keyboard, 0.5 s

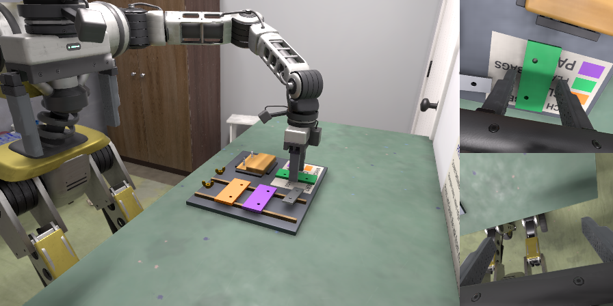R -201 153 413, 0 100 0, -49 0 -87, 110. L 162 368 715, 0 100 0, 41 0 91, 51. Base. Camera 397, 0 41 91, 100 0 0

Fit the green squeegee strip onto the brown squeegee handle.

L> f3 s1 x15
